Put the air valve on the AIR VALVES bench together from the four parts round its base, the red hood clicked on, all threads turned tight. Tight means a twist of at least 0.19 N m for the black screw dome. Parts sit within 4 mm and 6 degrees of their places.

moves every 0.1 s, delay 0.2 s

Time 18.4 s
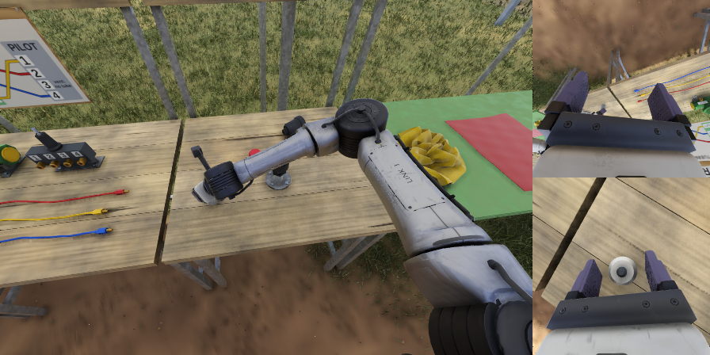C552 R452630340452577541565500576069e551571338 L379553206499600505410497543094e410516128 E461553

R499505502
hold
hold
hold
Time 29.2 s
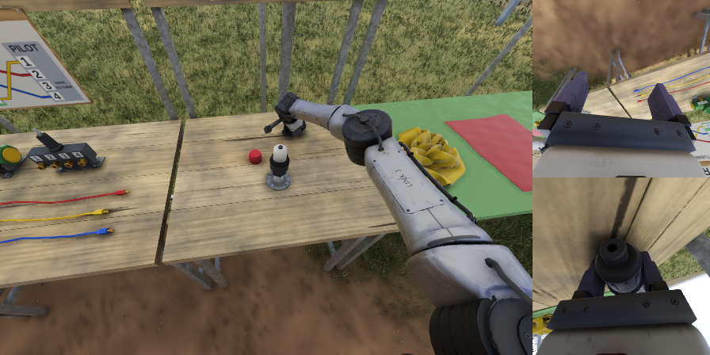C552 R529641426521588543443475579054e559578339 L379554206499600505410497543094e410516128 E461553

R500490499500500500495
R498480495500501505500
R495470487500503513500e535472501 Le500500500
R493465479500504520500
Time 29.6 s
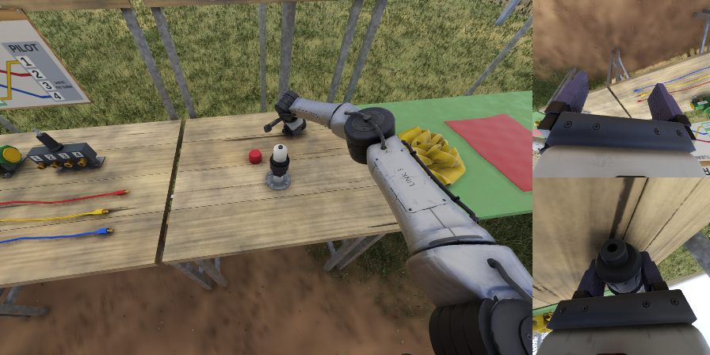C552 R529639426521588543443475579054e560576339 L379554206499600505410497543094e410516128 E461553

R492466472499504525500
R490468468497505527500
R489469467496505527500
R488468467495505527500
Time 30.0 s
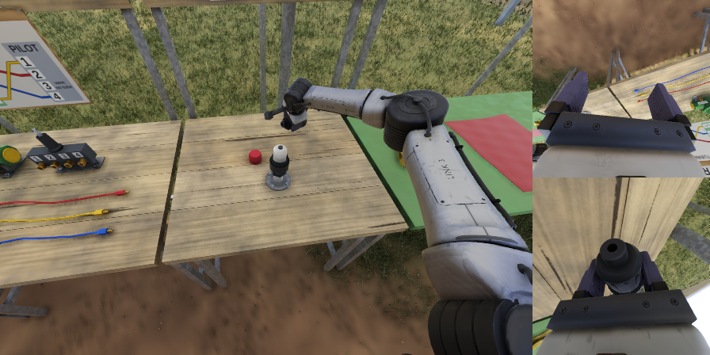C552 R526625416496591542457460581054e578566338 L379554206499600505410497543094e410516128 E461553

R489468467494504527500
R489468467493504527500
R489468467492504526500
R489468467490503526500
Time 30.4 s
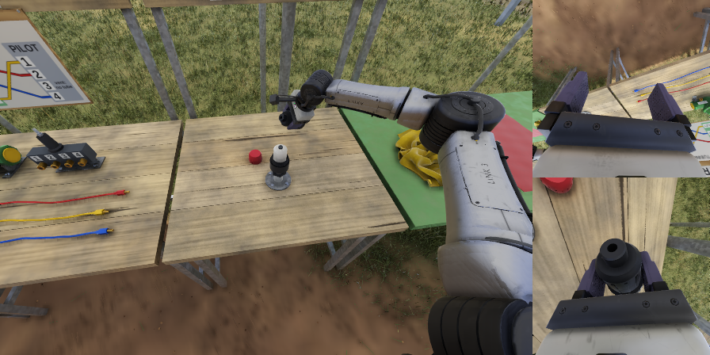C552 R521612403465586537480454587054e597564333 L379554206499600505410497543094e410516128 E461553

R489467466489503526500
R489468466488502525500
R489469464487501525500
R489473462487500524500
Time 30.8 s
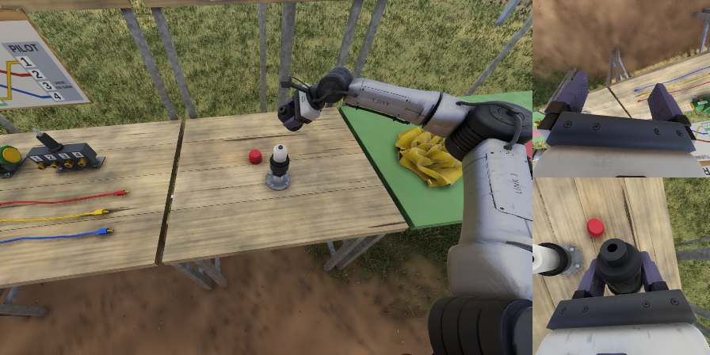C552 R517598389437572529500463593054e610565327 L379554206499600505410497543094e410516128 E461553

R489477460486500524500
R489484459485499523500
R490492459485498521500
R492500466488498516500
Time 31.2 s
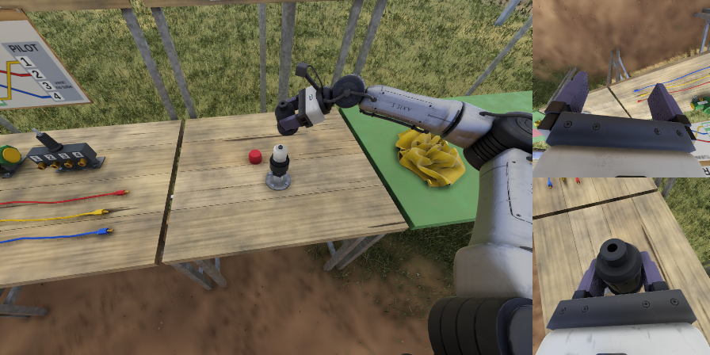C552 R512588373416551517510484598054e619567321 L379554206499600505410497543094e410516128 E461553

R495506480493499510500
R498507492
hold
R500501500
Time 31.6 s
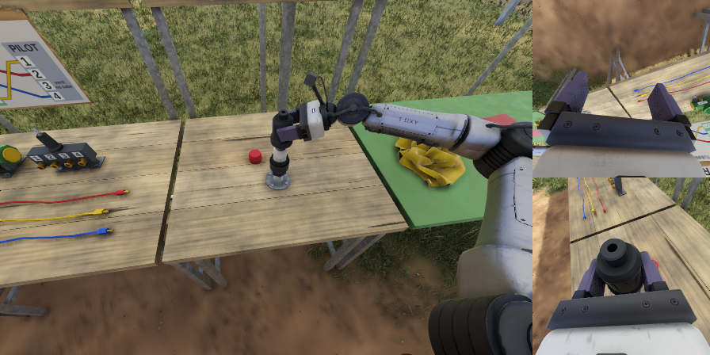C552 R509588361407535509510500600054e624570318 L379554206499600505410497543094e410516128 E461553

hold
hold
R500508500
R500517500
R500520500
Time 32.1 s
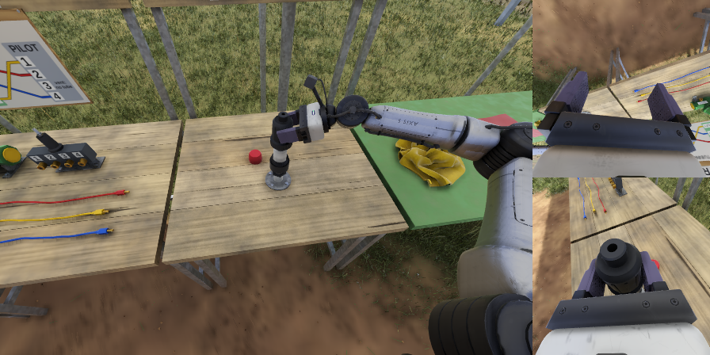C552 R509589361407535509510500600054e624570317 L379554206499600505410497543094e410516128 E461553

R500518500
R500518500
R500518500
R500517500
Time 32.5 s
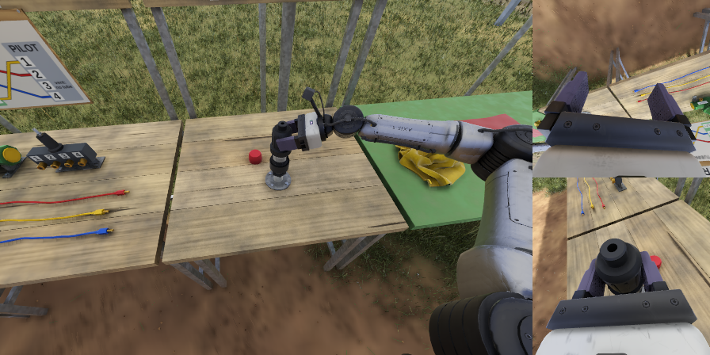C552 R509597361407535509510500600054e624572318 L379554206499600505410497543094e410516128 E461553

R500514500
R500512501
R500510500
R500506500
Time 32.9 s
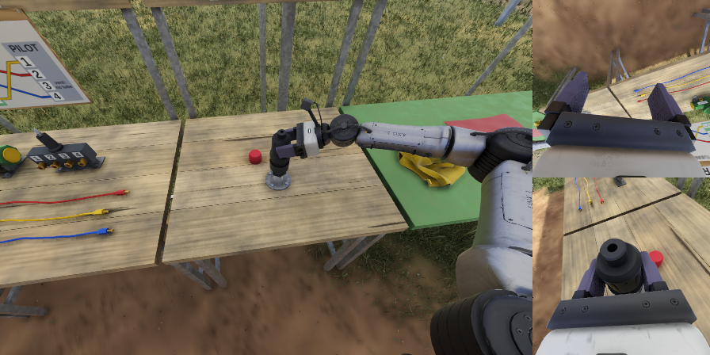C552 R509604361407535509510500600054e623573318 L379554206499600505410497543094e410516128 E461553

hold
hold
R500500500
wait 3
R500500500500500500512
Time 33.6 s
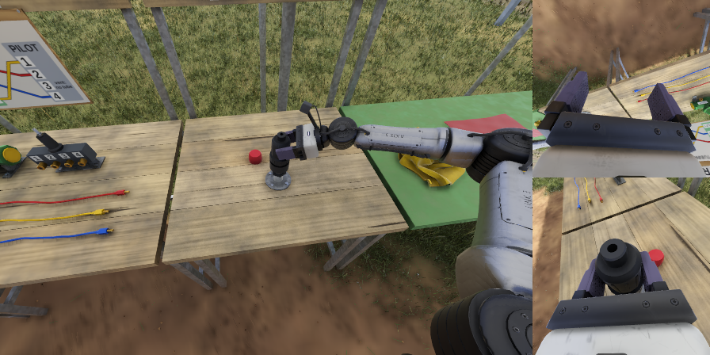C552 R509606361407535509510500600054e623574318 L379554206499600505410497543094e410516128 E461553

hold
hold
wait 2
R499500499499500495500
R497500499498499488500
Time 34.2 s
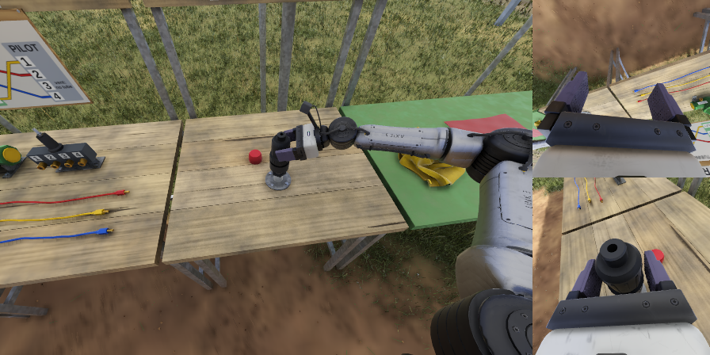C552 R509606361407535509510500600066e623574318 L379554206499600505410497543094e410516128 E461553

R496499500498499481500
R497500501498500476500
R498499501498501474500
R499499501498501473500
